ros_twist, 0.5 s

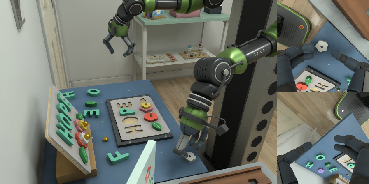R 375 -289 881, 0 0 -100, -66 75 0, 50, tips 0 -34 131, 12 33 132, -12 33 132. L 373 267 786, 0 0 -100, 90 43 0, 37, tips 0 28 130, 12 -26 130, -12 -27 130. Base. Camera 709 667 1268, -35 -79 -50, -91 41 0

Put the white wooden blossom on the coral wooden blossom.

right_twist: {linear: {x: 0.000, y: 0.000, z: 0.000}, angular: {x: 0.00, y: 0.00, z: 0.00}}
right_gripper: {position: 0.050}
right_thumb: {thumb_x: 0.000, thumb_y: 0.000, thumb_z: 0.000}
right_index: {index_x: 0.000, index_y: 0.000, index_z: 0.000}
right_middle: {middle_x: 0.000, middle_y: 0.000, middle_z: 0.000}
left_twist: {linear: {x: -0.004, y: -0.001, z: -0.044}, angular: {x: -0.01, y: -0.01, z: 0.03}}
left_gripper: {position: 0.037}
left_thumb: {thumb_x: 0.000, thumb_y: 0.000, thumb_z: 0.000}
left_index: {index_x: 0.000, index_y: 0.000, index_z: 0.000}
left_middle: {middle_x: 0.000, middle_y: 0.000, middle_z: 0.000}
cmd_vel: {linear: {x: 0.000, y: 0.000}, angular: {z: 0.000}}
